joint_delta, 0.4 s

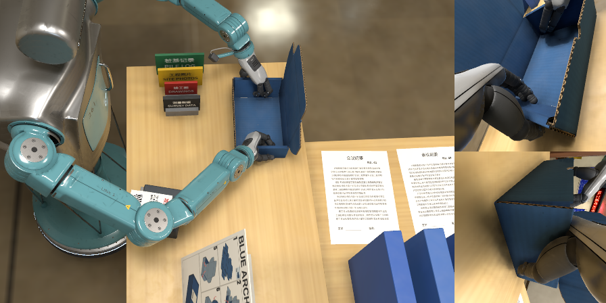R joints 74 21 -91 75 55 -17 -41, 630 -1 23, 72 7 -69, -7 100 3, 3, tips 13 35 125, 20 52 125, 5 54 125. L joints 50 43 -48 96 53 -61 6, 556 206 33, 0 0 -100, -84 54 0, 39, tips 10 -21 124, 20 -65 124, 5 -84 125. Torso joints 274. Base. Camera 476 -663 1453, 2 41 -91, 99 10 6

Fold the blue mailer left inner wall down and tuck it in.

R492494491486505520486497t506537482i500480490m500489494 L532481491420606518330480t510464488i500510497m499519497 B500500500
